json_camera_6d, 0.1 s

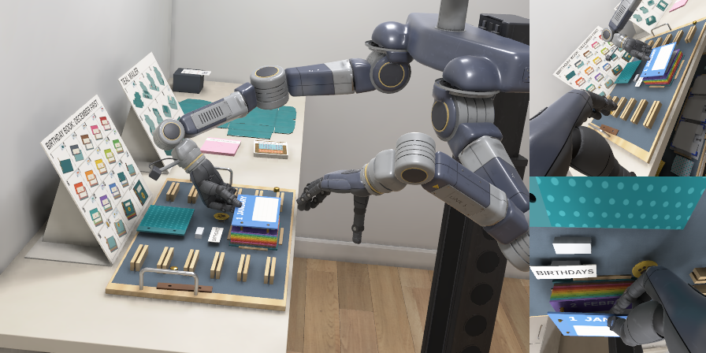R -66 70 1832, 83 38 -41, 1 72 69, 0, tips 14 40 124, 17 52 125, 7 45 63, -10 42 56, -22 42 51. L 130 82 1456, -25 83 49, 68 51 -52, 96, tips 15 12 123, 21 -106 124, 4 -106 125, -13 -107 122, -28 -104 102. Base. Camera 763, 7 -94 -34
{"right": {"position": [-0.066, 0.070, 1.832], "rotation": [-0.564, 0.573, -0.595, 0.008, 0.724, 0.690], "gripper": 0.000, "thumb": [0.014, 0.040, 0.124], "index": [0.017, 0.052, 0.125], "middle": [0.007, 0.045, 0.063], "ring": [-0.010, 0.042, 0.056], "little": [-0.022, 0.042, 0.051]}, "left": {"position": [0.130, 0.082, 1.456], "rotation": [0.689, -0.199, 0.697, 0.679, 0.514, -0.524], "gripper": 0.096, "thumb": [0.015, 0.012, 0.123], "index": [0.021, -0.106, 0.124], "middle": [0.004, -0.106, 0.125], "ring": [-0.013, -0.107, 0.122], "little": [-0.028, -0.104, 0.102]}, "base": [0.000, 0.000, 0.000]}

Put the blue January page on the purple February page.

{"right": {"position": [-0.066, 0.076, 1.833], "rotation": [-0.566, 0.590, -0.576, 0.008, 0.703, 0.711], "gripper": 0.000, "thumb": [0.022, 0.065, 0.112], "index": [0.022, 0.026, 0.112], "middle": [0.007, 0.045, 0.063], "ring": [-0.011, 0.042, 0.057], "little": [-0.021, 0.041, 0.051]}, "left": {"position": [0.130, 0.082, 1.455], "rotation": [0.689, -0.199, 0.697, 0.679, 0.514, -0.524], "gripper": 0.096, "thumb": [0.015, 0.012, 0.123], "index": [0.021, -0.106, 0.124], "middle": [0.004, -0.106, 0.125], "ring": [-0.013, -0.107, 0.122], "little": [-0.028, -0.104, 0.102]}, "base": [0.000, 0.000, 0.000]}
